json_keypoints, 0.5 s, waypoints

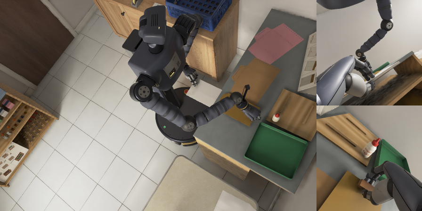R 585 69 830, 4 0 -100, 100 -2 4, 15, tips 15 30 124, 24 60 125, 6 60 125, -10 43 56, -22 42 50. L 140 104 806, 78 -38 -50, -45 22 -87, 6, tips 15 -36 123, 24 -56 124, 6 -58 125, -10 -43 56, -22 -41 51. Base. Camera 717 -478 2454, -40 18 -90, 81 53 -25
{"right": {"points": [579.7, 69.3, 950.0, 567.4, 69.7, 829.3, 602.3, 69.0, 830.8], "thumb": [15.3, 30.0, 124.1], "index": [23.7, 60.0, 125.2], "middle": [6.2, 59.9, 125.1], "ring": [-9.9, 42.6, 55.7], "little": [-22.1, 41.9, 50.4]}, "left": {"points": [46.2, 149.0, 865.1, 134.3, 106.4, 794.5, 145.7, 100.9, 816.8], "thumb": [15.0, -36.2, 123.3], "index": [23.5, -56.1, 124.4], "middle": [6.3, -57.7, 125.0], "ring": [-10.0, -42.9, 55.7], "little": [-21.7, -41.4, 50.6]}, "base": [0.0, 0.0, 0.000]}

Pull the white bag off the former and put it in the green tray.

{"right": {"points": [577.5, 13.2, 993.4, 573.9, 13.3, 873.1, 593.9, 13.2, 874.1], "thumb": [16.9, 46.6, 118.1], "index": [22.6, 51.1, 122.2], "middle": [5.3, 52.2, 122.0], "ring": [-10.0, 42.8, 55.6], "little": [-21.4, 41.1, 50.9]}, "left": {"points": [64.4, 148.5, 870.4, 153.1, 105.6, 801.2, 162.2, 101.3, 818.5], "thumb": [16.3, -51.4, 117.6], "index": [22.0, -48.8, 122.2], "middle": [5.6, -47.3, 120.4], "ring": [-10.1, -43.2, 55.5], "little": [-21.1, -40.6, 51.2]}, "base": [-0.1, 0.0, 0.000]}
